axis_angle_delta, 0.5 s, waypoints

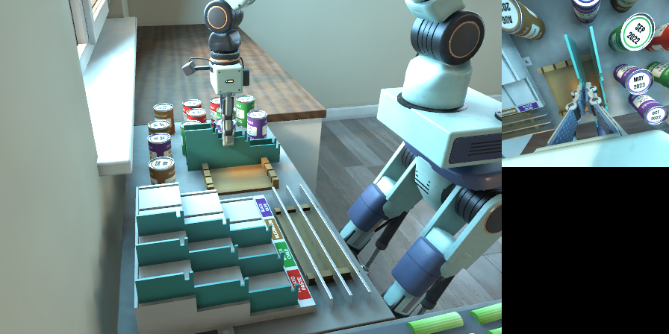R 475 -126 870, 0 1 -100, -1 -100 -1, 3. Base. Camera 635 792 1299, -20 -85 -48, -97 23 0

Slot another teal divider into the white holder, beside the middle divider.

position: 0.7 1.6 7.2; gripper: 0.0
base: 0.0 0.0 0.0
